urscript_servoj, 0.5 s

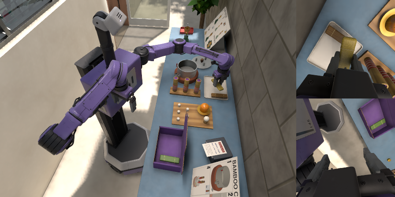R joints 137 55 97 127 12 -136 43, 260 -160 373, 0 0 -100, 100 0 0, 94. L joints 81 63 105 75 -57 -117 11, 559 462 125, 0 1 -100, -63 -77 -1, 33. Torso joints 727. Base. Camera 665 -524 1042, -38 52 -77, 84 55 -4
servoj([2.3833, 0.9644, 1.6990, 2.2195, 0.2119, -2.3776, 0.7533]) # right
rq_move(0) # right
servoj([1.4082, 1.1040, 1.8357, 1.3036, -0.9960, -2.0456, 0.1834]) # left
rq_move(164) # left
set_torso([0.727])
set_base([0.000, 0.000, 0.0000])

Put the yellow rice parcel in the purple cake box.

servoj([1.5139, 1.1182, 1.7514, 1.7221, -0.8531, -2.1089, 0.8778]) # left
rq_move(177) # left
set_base([0.000, 0.000, -0.0001])
